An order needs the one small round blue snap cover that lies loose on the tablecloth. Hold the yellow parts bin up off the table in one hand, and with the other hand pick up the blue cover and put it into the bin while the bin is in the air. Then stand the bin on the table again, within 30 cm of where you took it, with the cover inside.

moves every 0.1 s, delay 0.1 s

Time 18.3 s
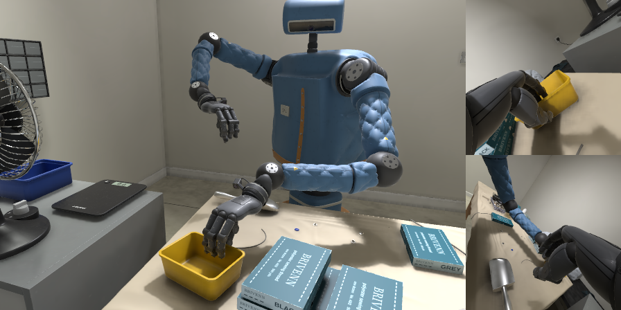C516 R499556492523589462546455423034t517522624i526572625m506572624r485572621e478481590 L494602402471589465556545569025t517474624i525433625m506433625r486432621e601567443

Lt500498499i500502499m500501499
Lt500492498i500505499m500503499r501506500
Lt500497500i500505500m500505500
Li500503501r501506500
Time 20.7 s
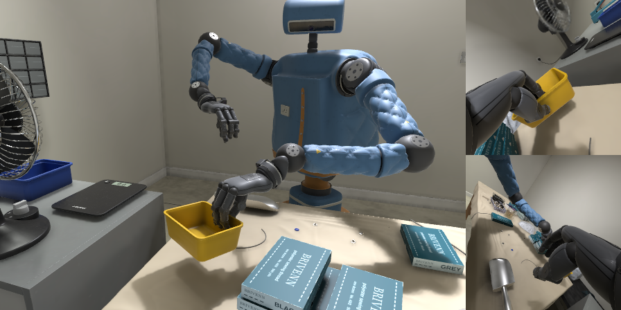C516 R499556492523589462546455423034t517522624i526572625m506572624r485572621e478481590 L497586409461589478578545543000t517462623i524447624m506448623r487449620e613552431

L507491516500519500500
L508493517500519500500
L508494518500519500500
L508495518500518500500
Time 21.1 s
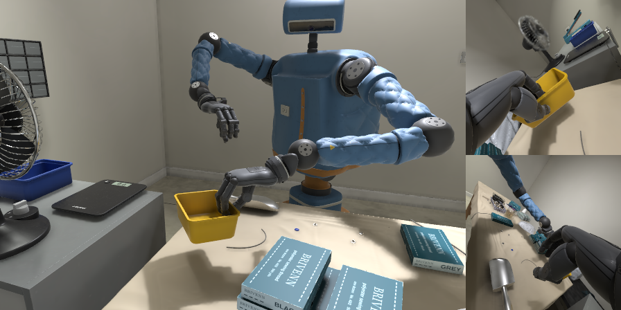C516 R499556492523589462546455423034t517522624i526572625m506572624r485572621e478481590 L500583417457590491588544515000t517462623i524447624m506448623r487449620e619537425

L507496515500515500500
L506497512501512499500
L506498512501510499500
L506497512500510500500
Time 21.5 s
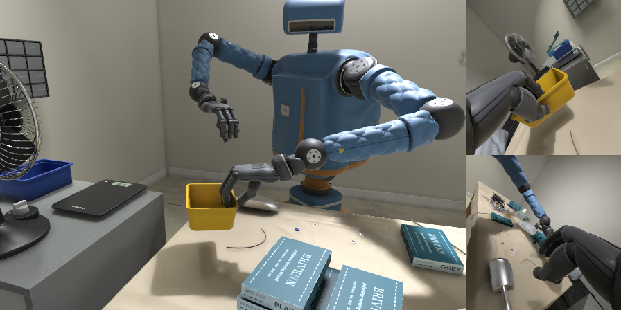C516 R499556492523589462546455423034t517522624i526572625m506572624r485572621e478481590 L502582423456590501590544497000t517462623i524447624m506448623r487449620e619528423

L506498515500512500500
L506498517500514500500
L506498519500516500500
L508497521500518500500
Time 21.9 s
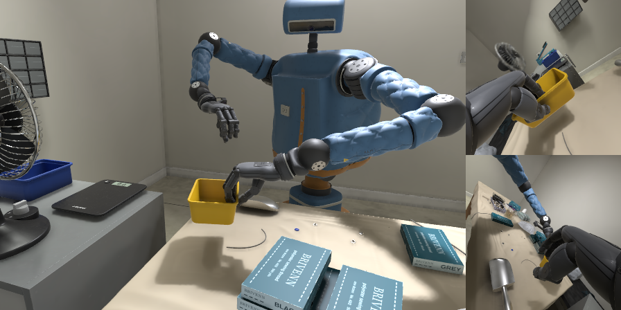C516 R499556492523589462546455423034t517522624i526572625m506572624r485572621e478481590 L505582429458590509588543480000t517462623i524447624m506448623r487449620e620530424

L509497522500519500500
L509498522500519500500i499511495m500503499r500501500
L508498522500519500500
L508498521500519499500
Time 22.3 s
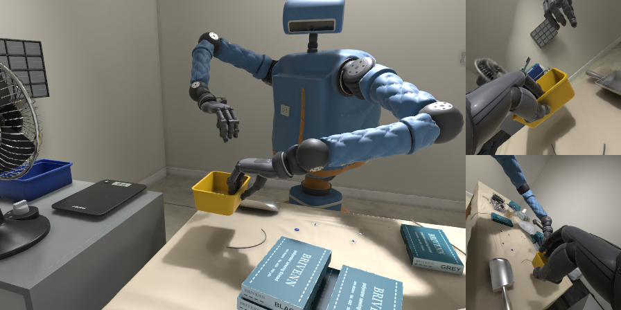C516 R499556492523589462546455423034t517522624i526572625m506572624r485572621e478481590 L508582438462590520579543456000t517462623i524447624m506448624r487449621e618534424

L508498520500519499500
L508497521500519500500
L508497521500519500500
L508497520500519499500r500503499
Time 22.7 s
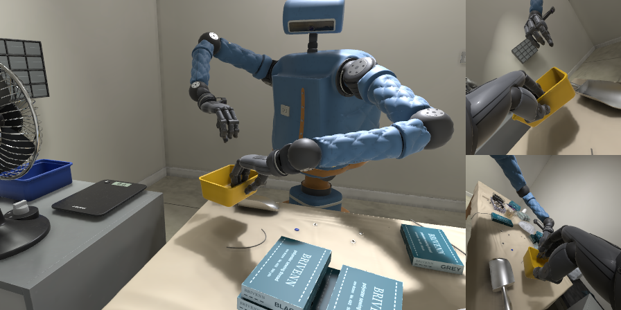C516 R499556492523589462546455423034t517522624i526572625m506572624r485572621e478481590 L511582446469590529565543437000t517462623i524447624m506448624r487448621e614537425

L507496519500519499500
L507495518500518500500e480503501
L505494515500515500500
L504495511500511499500
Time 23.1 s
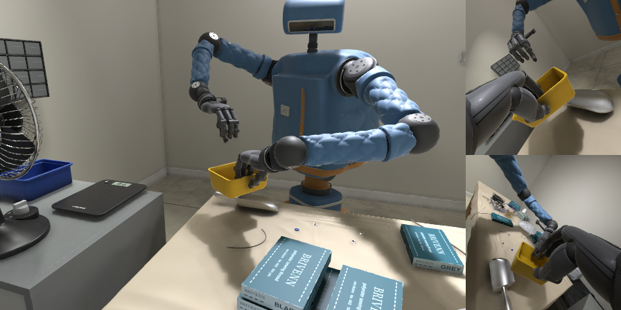C516 R499556492523589462546455423034t517522624i526572625m506572624r485572621e478481590 L515580455480591537543542420000t517462623i524447624m506448624r487449621e606539425

L503497508500507499500
L502497504500504500500
L501498502
hold
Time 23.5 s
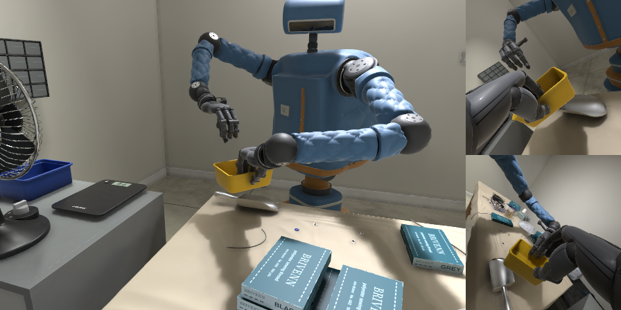C516 R499556492523589462546455423034t517522624i526572625m506572624r485572621e478481590 L516580458484591539535542416000t517462623i524447624m506448624r487449621e603539425

hold
R501499500
R503504494
R506511487500499500500
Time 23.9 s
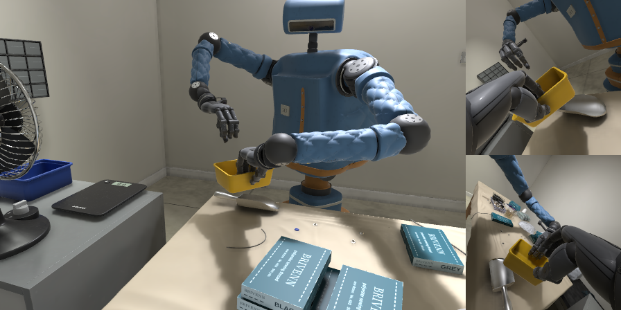C516 R499557491523589461546455423034t517522624i526572625m506572624r485572621e478482588 L516580458484591539535542416000t517462623i524447624m506448624r487449621e603540425

R509519480501498501500
R510525477
R508529484
R504529493500500500500t500504500i500497500m500497500r500497500
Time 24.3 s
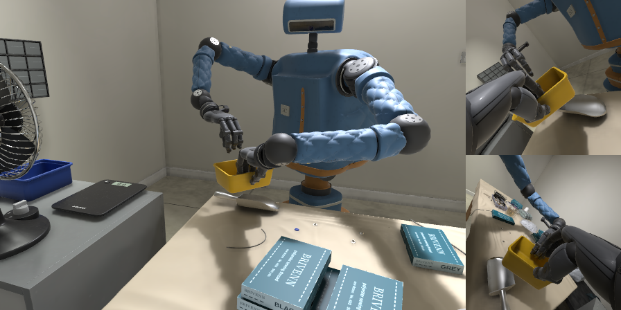C516 R502565483523590463548456424034t517522624i526572625m506572624r485572621e479488580 L516580458484591539535542416000t517462623i524447624m506448624r487449621e603540425

R502525498t500506500i500495500m500495500r500495500
R502519499r500495500
R502509500t500505500i500495500m500495500r500495500
R501502501t500502500i500499500m500499500r500496500
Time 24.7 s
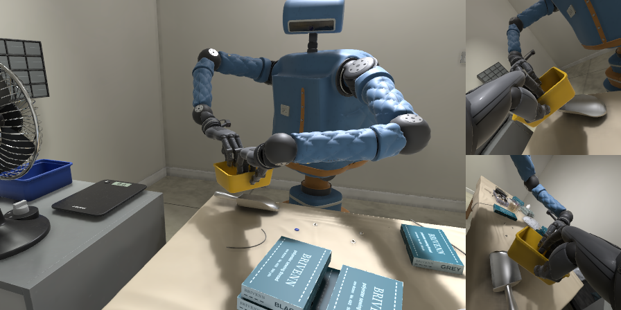C516 R504577480524590463548456424024t517527624i525568625m506567624r486568621e479499576 L516580458484591539535542416000t517462623i524447624m506448624r487449621e603539425

Rt500508498i500495499m500498499
Rt500504500i500496500m500496500r500496500
Rt500504500i500496500r500495500
Ri500497501m500496501r500494500
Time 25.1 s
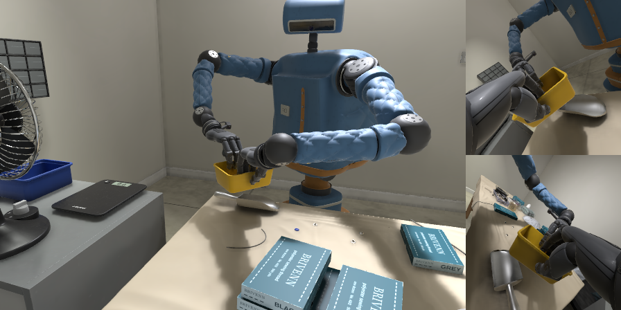C516 R504577480524590463548456424014t517533623i525563624m506564624r486563621e479499576 L516580458484591539535542416000t517462623i524447624m506448624r487449621e604539425

Rt500503500i500495500m500495500r501494500
Rt500504500i500495500m500495500r501494500
Rt500504500i499494500m500494500r501494500
Rt500499500i499495500m500495500r500495500
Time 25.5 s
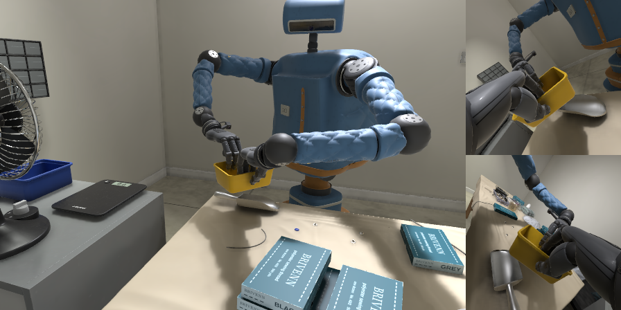C516 R504577480523590463548456424007t517535624i524558625m506558625r487556621e479499576 L516580458484591539535542416000t517462623i524447624m506448624r487449621e604540425

Ri499494500m500495500
Rt500505498i500497498m500499499r500497499 Lt502488496i499508497m500502499
Rt501514496i500495497m500498498 Lt501496499i500503499m500501500r500501500
Rt502521493i499492495m500497497 Lt500501500i500499500m500499500r500499500
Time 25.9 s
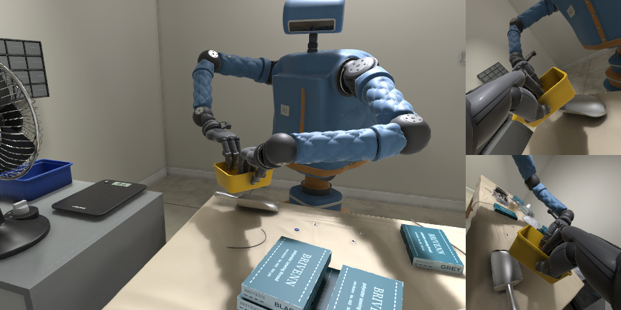C516 R504577480524590463548456424002t517534624i524553625m506553625r487552621e479499576 L516580458484591539535542416000t517462623i524447624m506448624r487449621e603540425

Ri499491496r500497498 Lt500501500i500499500r500498500
Ri499490496r500496498 Lt500501500i500498500m500498500r500497500
Lt500502500i500497500m500497500r500497500
Lt500505500i501493500m500492500r499493500
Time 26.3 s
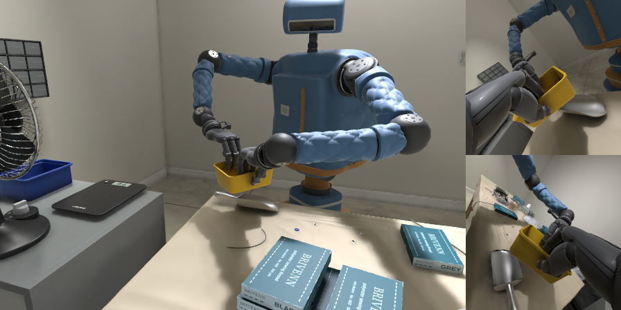C516 R504577480523590463548457424000t517538623i524554624m506553623r487552621e479499576 L516579458484591539535542416003t517465623i524445624m506446624r487447621e603539425

Lt500507500i501492500m500491500r499492499
Lr499491500
Lt500502500
L501497501t500501501i500496501m500496501r500495501
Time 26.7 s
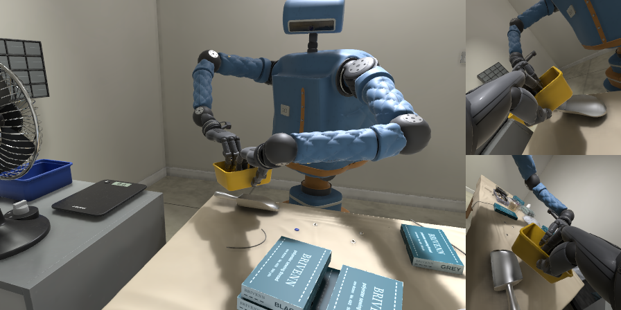C516 R504577480523590463548457424000t517538623i524554624m506553623r487551620e479499576 L516579458484591539535542416018t517472623i525437624m506437624r486438621e603540425

L501489500t500506501i501492501m500491501r499491500
L502478498t500507500i501492500
L504466495
L505460493
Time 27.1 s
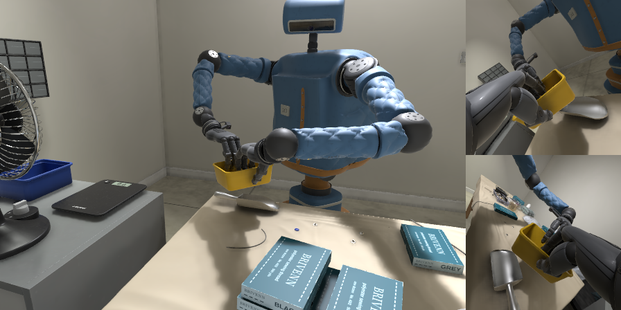C516 R504577480523590463548456424000t517538623i524554624m506553623r487551620e479499576 L516573457484591539535542416031t517477624i526430625m506429625r485429621e605536424

L504466495i500499500
L503477497
L502487498
L502494500
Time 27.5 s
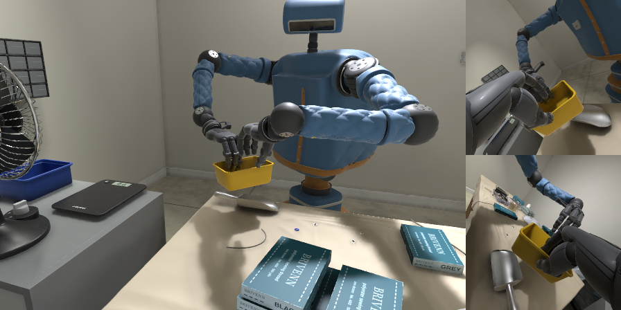C516 R504577480523590463548456424000t517538623i524554624m506553623r487551620e479499576 L518561454484591539535542416034t517478623i526428624m506428625r485428621e605533423

hold
hold
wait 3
L500499502
hold
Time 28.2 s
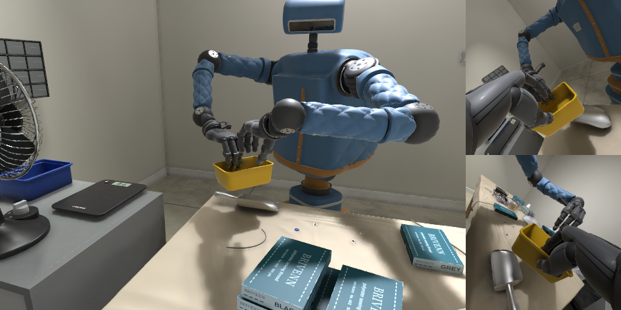C516 R504577480523590463548456424000t517538623i524554624m506553623r487551620e479499576 L518560454484591539535542416034t517478623i526428624m506428625r485428621e606533423

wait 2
Lt500501501i500498501m500500499
Lt500508501i501490502m500509495r500505498
Lt500520501i502479502m500519480r501518487
Lt500528499i502473499m500526462r502529468
Lt500526497i502477497m500518458r501526454
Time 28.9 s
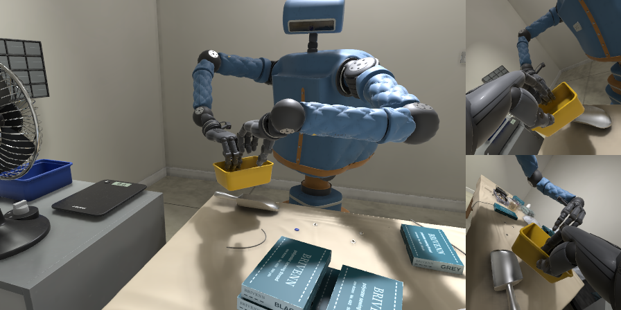C516 R504577480523590463548456424000t517538623i524554624m506553623r487551620e479499576 L518560454484591539535542416047t517491625i527413627m506443612r486441613e605533423

Lt500517497m500508472r500513461
Lm500502490
Lm500500496
Lm500500498r500500497
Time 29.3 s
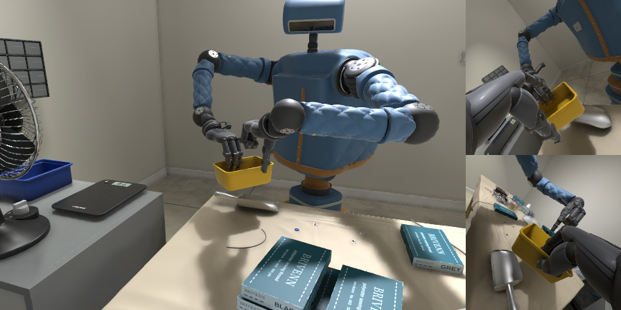C516 R504577480523590463548456424000t517538623i524554624m506553623r487551620e479499576 L518560454484591539535542416070t516512622i529395624m506456577r487460569e605533423

L504499499499498500500t500495501i499505501
L511499494498496499500t500489502i499511501r500500499
L519502488496493497500i499511501
L526506484494489496500t500489500i499512497
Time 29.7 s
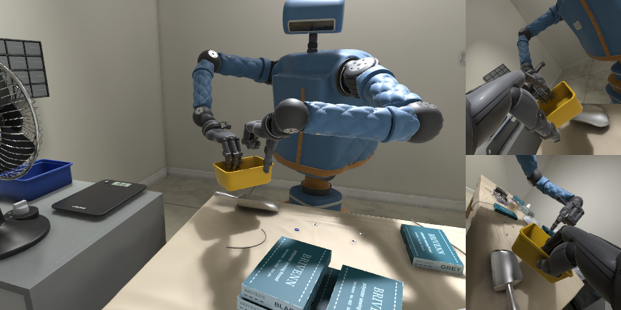C516 R504577480524590463548456424000t517538623i524554624m506553623r487551620e479499576 L521561452484592537539540417059t516506623i528403625m506456575r487460567e612530423

L529512484493487495500t500489494i499511491
L530518486493487495500t500489490i499512486
L528525489493486494500t500488485i499511487
L525530492493486494500t500489488i499511492
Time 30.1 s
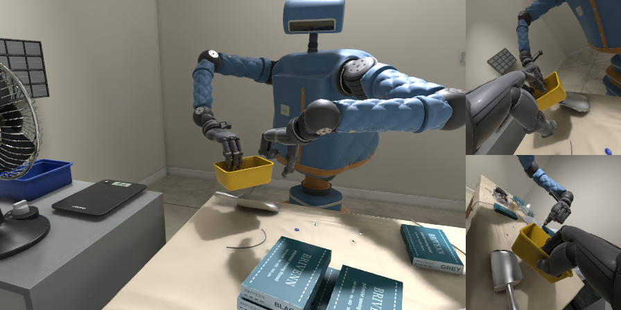C516 R504577480523590463548456424000t517538623i524554624m506553623r487551620e479499576 L532567445485595526555530422039t517493619i527418617m506456575r487460567e625523423

L522535495493486495500t500489493i499511497
L520540498493486495500t501490498i500506500
L517541500493487495500t501495500i500505500
L513539501494488495500i499504500
